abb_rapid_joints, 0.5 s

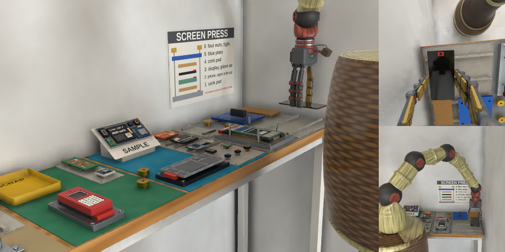R joints 49 48 26 68 0 38 -43, 484 -520 77, 0 0 -100, 11 99 0, 70. Torso joints 416. Base. Camera -94 852 366, 60 -76 -25, -79 -61 -2
MoveAbsJ [48.9,47.7,26.2,67.6,0.1,37.9,-42.7], vmax, fine, tool0;
g_MoveTo 70.0;
Set_torso [415.8];
Set_base [0.0,0.0,0.0];

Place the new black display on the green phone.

MoveAbsJ [44.2,40.2,29.2,75.2,-0.6,35.1,5.8], vmax, fine, tool0;
g_MoveTo 62.6;
